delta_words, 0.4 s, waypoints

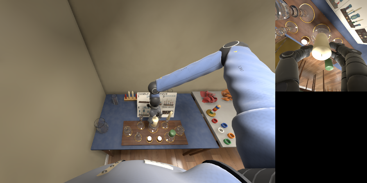R 155 792 374, 12 98 -15, 78 0 63, 46, tips 0 -35 176, 15 34 178, -15 34 178. Base. Camera 988, 0 74 68, 100 0 0

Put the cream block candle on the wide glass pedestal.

R right 0 open 3t500498500i500502500m500503500 B500500500
